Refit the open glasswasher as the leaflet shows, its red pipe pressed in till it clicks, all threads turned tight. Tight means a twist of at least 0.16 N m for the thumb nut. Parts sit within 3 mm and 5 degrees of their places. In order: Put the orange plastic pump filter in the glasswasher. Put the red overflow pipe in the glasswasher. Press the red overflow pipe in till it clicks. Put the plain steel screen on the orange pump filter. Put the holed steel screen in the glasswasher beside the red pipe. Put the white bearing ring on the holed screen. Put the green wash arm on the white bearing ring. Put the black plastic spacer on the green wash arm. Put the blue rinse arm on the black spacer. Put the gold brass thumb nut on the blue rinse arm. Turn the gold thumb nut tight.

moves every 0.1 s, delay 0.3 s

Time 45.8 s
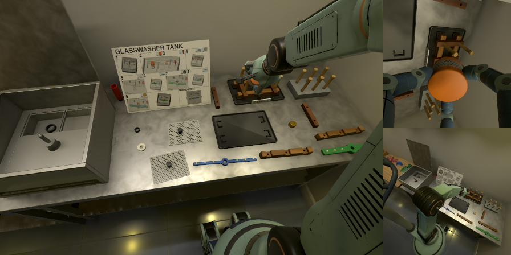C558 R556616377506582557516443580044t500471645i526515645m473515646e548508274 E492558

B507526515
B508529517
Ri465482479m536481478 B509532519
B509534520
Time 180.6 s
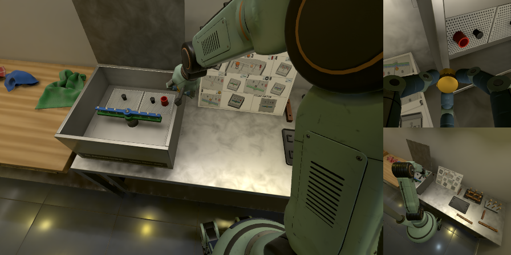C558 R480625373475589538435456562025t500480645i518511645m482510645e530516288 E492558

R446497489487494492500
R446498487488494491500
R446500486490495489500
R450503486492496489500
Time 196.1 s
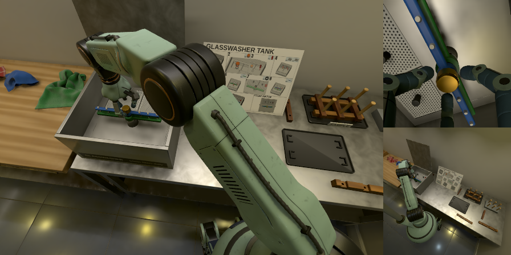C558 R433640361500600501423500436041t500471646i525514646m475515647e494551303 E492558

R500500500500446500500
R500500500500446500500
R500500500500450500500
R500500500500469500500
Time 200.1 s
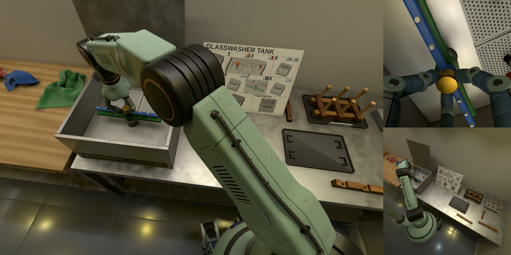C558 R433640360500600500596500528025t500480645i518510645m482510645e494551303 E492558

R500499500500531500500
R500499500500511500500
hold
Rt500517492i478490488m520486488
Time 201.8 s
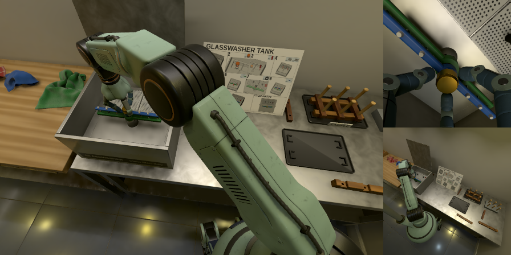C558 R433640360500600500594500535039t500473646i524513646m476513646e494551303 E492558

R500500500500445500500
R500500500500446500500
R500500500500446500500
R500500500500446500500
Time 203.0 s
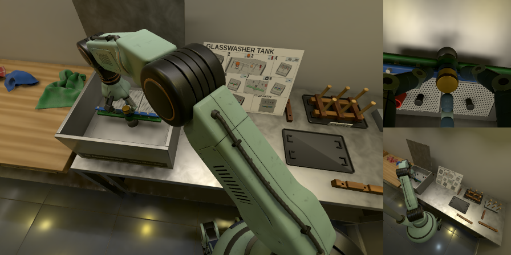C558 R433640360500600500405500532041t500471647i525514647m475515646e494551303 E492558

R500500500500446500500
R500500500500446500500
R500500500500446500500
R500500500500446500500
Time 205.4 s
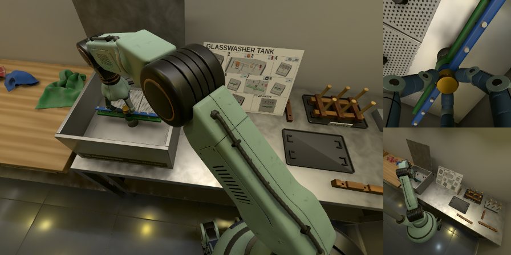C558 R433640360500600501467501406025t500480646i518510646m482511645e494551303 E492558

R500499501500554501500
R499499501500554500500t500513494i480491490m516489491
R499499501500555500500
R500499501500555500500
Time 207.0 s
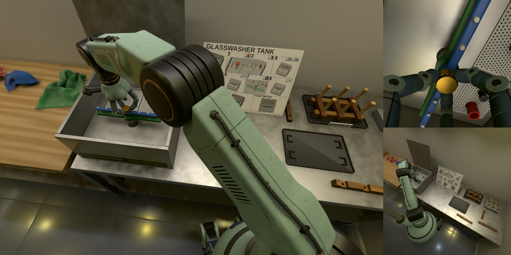C558 R433640360500600500545500589025t500479646i518509646m481510645e494551303 E492558

R500499500501554500500
R500500500500554500500
R500499500500554501500
R500499500500551500500
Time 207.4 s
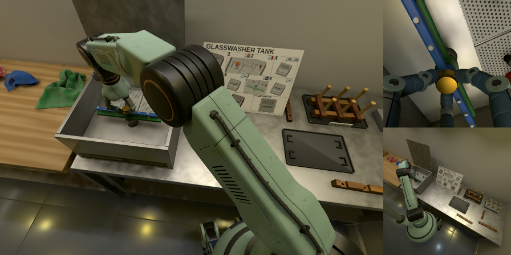C558 R433640360500600501596499528025t500479646i517510646m481510646e494551303 E492558

R500499500500532500500
Rt500513494i483491491
Rt500510495i485492492m514492493
Rt500508496i488494494m511494495
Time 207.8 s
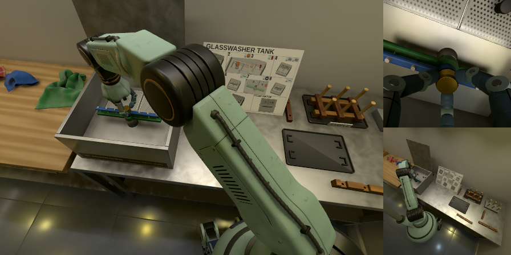C558 R433640360500600500589500455025t500479646i518510646m481511646e494551303 E492558

hold
Rt500509496i487493494m512493494
Rt500505498i493496497m507496497
R500499500500499500500t500500501i499500500m501500500
R500499500500498500500t500498500i502501500m498501500
R500500500t500496500i503502500m497502500
R500500500500487500500t500494500i506503500m495503500
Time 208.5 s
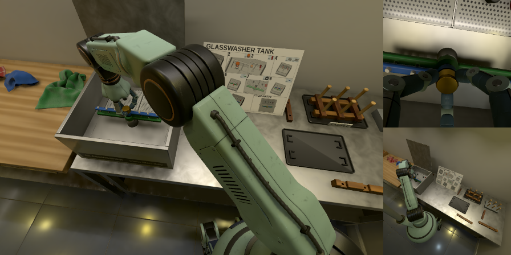C558 R433640361500600501588500452027t500479646i518510646m481511646e494551303 E492558

R500500500500465500500
R500500500500451500500i504502500
R500500500500447500500t500498500
R500500500500446500500
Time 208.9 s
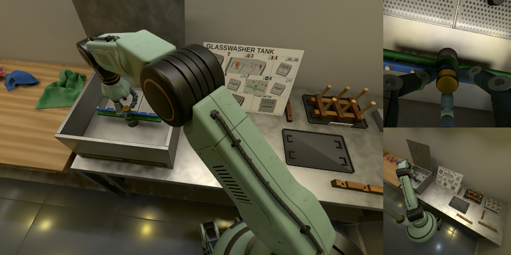C558 R433640361500600501594500467036t500474646i522513647m477513646e494551303 E492558

R500500500500446500500
R500500500500446500500
R500500500500446500500
R500500500500446500500
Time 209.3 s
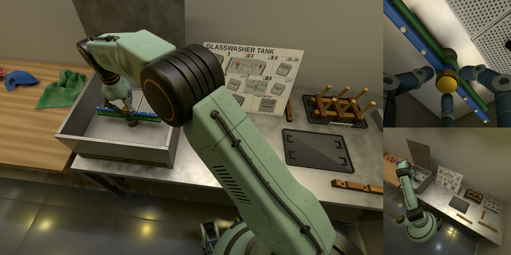C558 R433640361500600500589500545042t500471646i525514647m475515646e494551303 E492558

R500500500500446500500
R500500500500445500500
R500500500500446500500
R500500500500446500500
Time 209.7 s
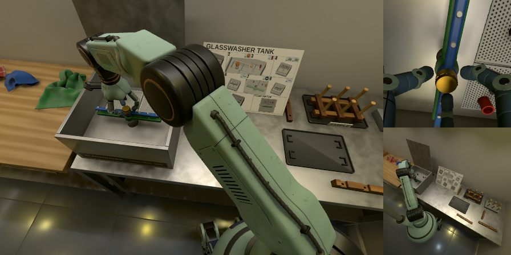C558 R433640361500600500528500596042t500471646i525514647m475515646e494551303 E492558

R500500500500446500500
R500500500500447499500
R500500500501446499500
R500500500500446500500
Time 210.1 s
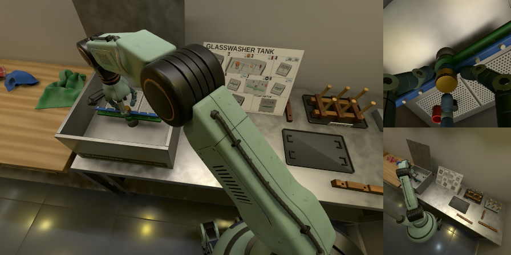C558 R433640360500600500449500586042t500471646i525514647m475515646e494551303 E492558

R500500500500446500500
R500501500500446500500
R500500500500446500500
R500500500500446500500
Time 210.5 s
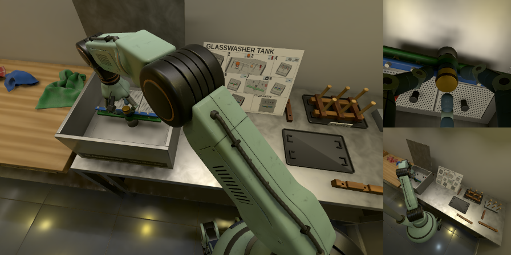C558 R433640361500600501403500523042t500471646i525514647m475515646e494551303 E492558

R500500500500447500500
R500500500500446500500
R500500500500445499500
R500500500500446499500
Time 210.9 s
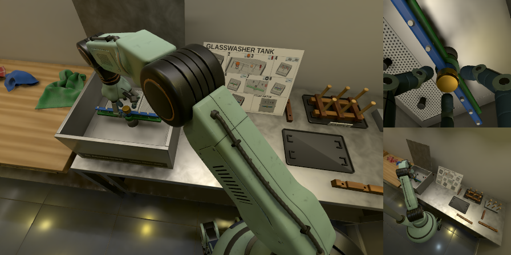C558 R433640361500600501417500445042t500471646i525514647m475515646e494551303 E492558

R500500500500446500500
R500500500500446500500
R500500500500446500500
R500500500500458500500
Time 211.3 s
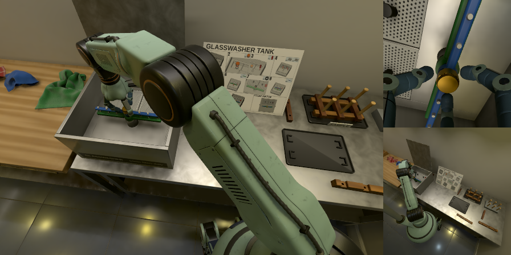C558 R433640361501600500484500401042t500471646i525514647m475515646e493551303 E492558

R500500500500480500500
R500500500500495500500
hold
hold
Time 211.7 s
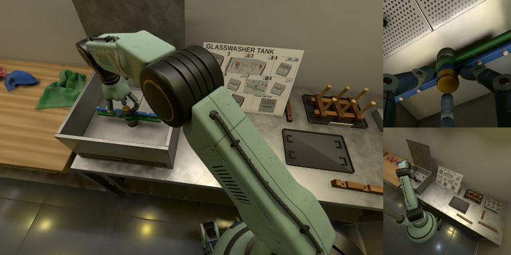C558 R433640361500600500549500413042t500471646i525514647m475515646e493551303 E492558

R500500500500501501500t500505500i496498500m504498500
R500500500500502501500
R500500500500502500500i496498500m504498500
R500500500500506500500t500505500i496498500m504498500
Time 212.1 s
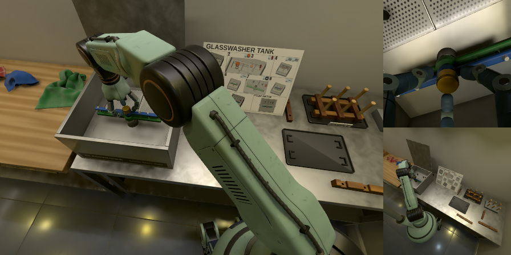C558 R433640361500600500550500414040t500472646i525514647m475514646e494551303 E492558

R500500500500523500500i496498500m504498500
R501500500500541500500t500504499i494497498m505497498
R500500500500549500500t500512494i482490491m516490491
R500500500500551500500t500521489i473485482m526484483
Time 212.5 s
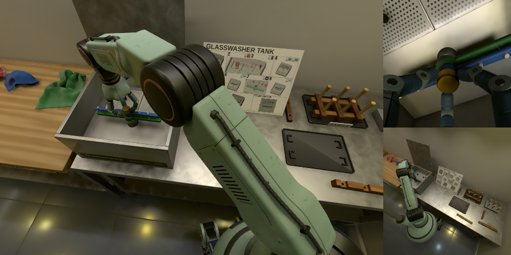C558 R433640361500600500535501406030t500478647i521512647m480512647e494551303 E492558

R500499500500551500500t500520489
R500499500500551500500t500520489i473486482
R500499500500551500500t500521489i472486482m525483483
R499499500500551500500t500522488i471485480m526482481
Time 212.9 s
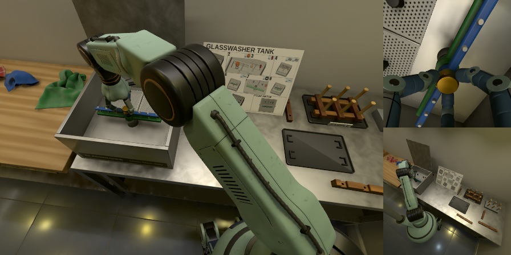C558 R433641360500600501461501408025t500480645i518510646m483511645e494551303 E492558

R499499500500551500500i470485480m527482481
R500499500500551500500
R500499500500552501500
R499499501500552501500
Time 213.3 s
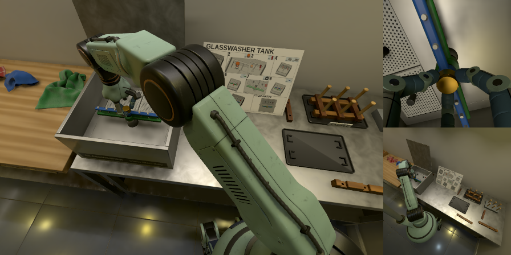C558 R433641360500600501408501461024t500480645i518509646m483511645e493551303 E492558

R499499501500551500500
R499499501500552500500
R500499501500552500500
R500499501500552501500i471486481m526483482
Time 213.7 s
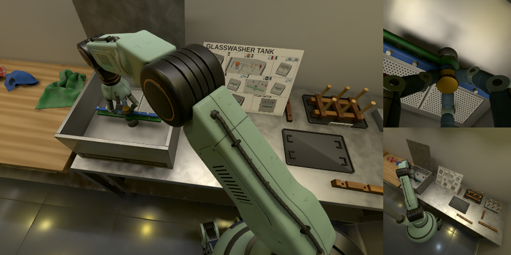C558 R433641360500600501407500536024t500480645i518509646m483511645e493551303 E492558

R500499501500551501500
R500499501500551500500
R500499501500552500500
R500499501501551500500
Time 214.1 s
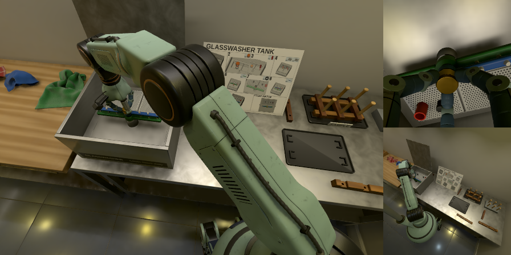C558 R433641360500600500459500591024t500480645i518509645m483511645e494551303 E492558

R500499501500552500500
R500499501500550500500
R500499501500541500500
R500499501501532500500
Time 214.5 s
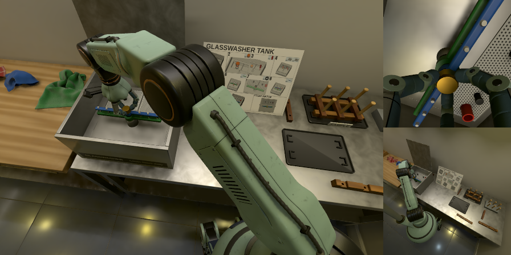C558 R433641360500600500535500594024t500480645i518510645m482511645e493551303 E492558

R500499501501528500500
R500499501500527500500
R500499501500527500500
R500499501500527500500t500521488i473486482m526483482
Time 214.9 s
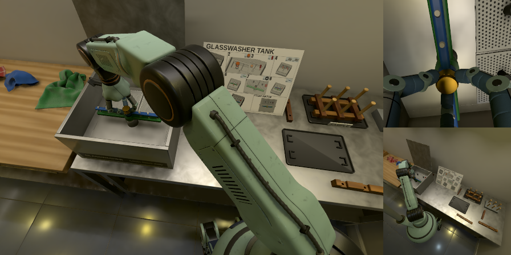C558 R433641360500600501578499562024t500480645i517510645m482510645e493551303 E492558

R500499500500527501500
R500499500500528501500
R500499500500527500500t500519491i476487485m523484485
R500499500500527499500t500515493i480490489m518487489
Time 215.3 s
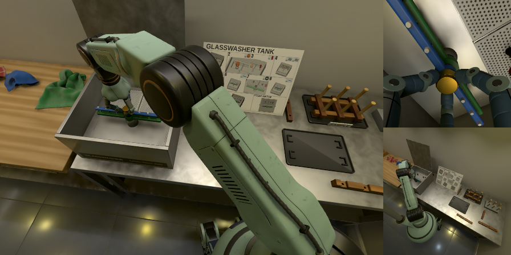C558 R433641360500600500597500526024t500480645i517510645m482510645e494551303 E492558

R500499500501527500500
R500499500501527500500
R500499500500527500500t500515493i481490489
R500499500500526500500
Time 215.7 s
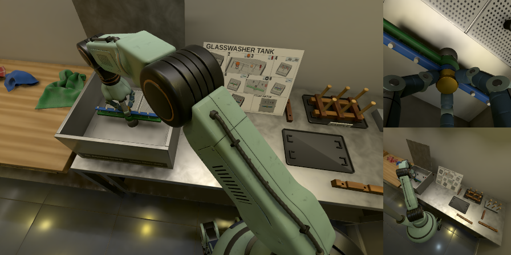C558 R433641360500600501599500485025t500480645i517510646m481510645e494551303 E492558

R500499500500516500500t500517492i478489487m520485487
Rt500519490i475488484m522483485
R500499501500501500500t500521489i471488482m524481483
hold
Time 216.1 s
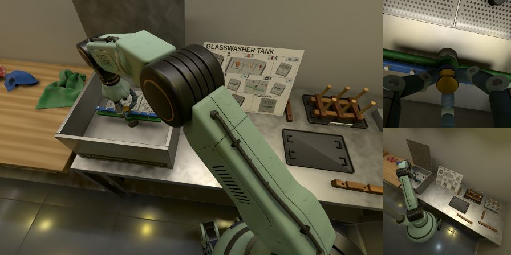C558 R433641360500600501588500453025t500480645i519509646m483512645e493551303 E492558

R500500500500500500500m523480483
hold
hold
hold
hold
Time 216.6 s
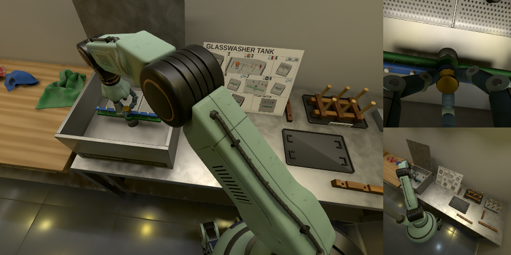C558 R433641360500600501588500453024t500480645i519509646m483512645e493551303 E492558

R500500500500500500500t500512494i483493491m514489492
R500500500500499500500t500501500i498499500m501499500
R500500500500499500500t500498500i502501500m498501500
R500500500500495500500t500496500i503502500m497502500
R500500500500476500500t500494500i505503500m495502500
R500500500500457500500t500494500i505504500m494502500
R500500500500448500500t500496501i503504501m495501501
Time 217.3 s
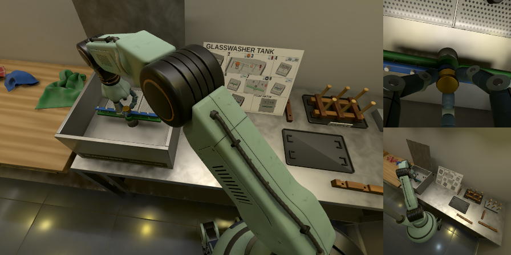C558 R433641360500600501589500455029t500478646i521510646m481513646e493551303 E492558

R500500500500446500500
R500500500500447500500
R500500500500446500500
R500500500500446500500
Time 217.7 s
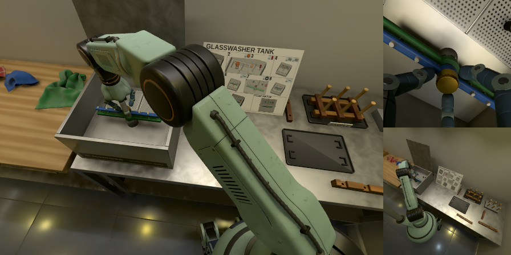C558 R433641360500600501599500516040t500472646i525514647m476515646e493551303 E492558

R500500500500446499500
R500500500500446499500t500499500
R500500500500446500500
R500500500500447500500
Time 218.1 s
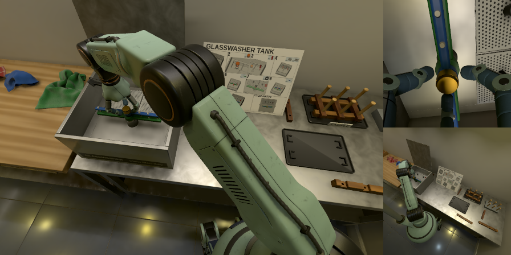C558 R433641360500600501555499583042t500472647i525515647m475515646e493551303 E492558

R500500500500446500500
R500500500499446500500
R500500500499446500500
R500500500500446500500
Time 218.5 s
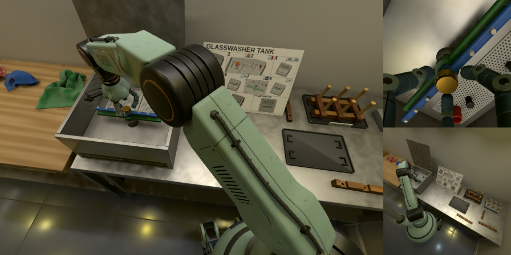C558 R433641360500600501478499597042t500471647i525515647m475515646e493551303 E492558

R500500500501446500500
R500500500500446500500
R500500500500446499500
R500500500500446499500
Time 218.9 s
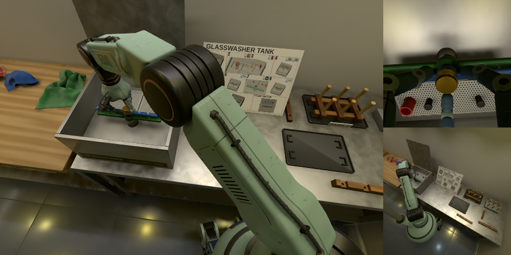C558 R433641360500600500414500551042t500471647i525515647m475515646e494551303 E492558

R500500500500446500500
R500500500500447500500
R500500500500446500500
R500500500500446500500
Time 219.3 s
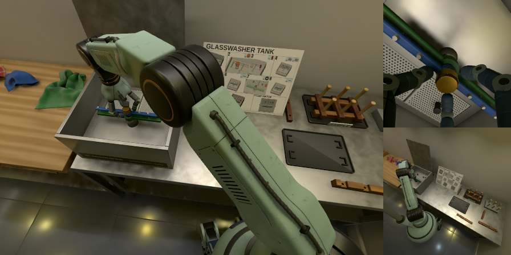C558 R433641360500600500404501471042t500471647i525515647m475515646e493551303 E492558

R500500500500446500500
R500500500500447500500
R500500500500447500500
R500500500500446500500
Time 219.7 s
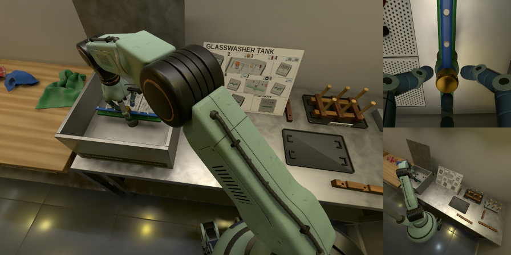C558 R433641360500600501456501410042t500471647i525515647m475515646e493551303 E492558

R500500500500449500500
R500500500500469500500
R500500500500490500500
R500500500500498500500
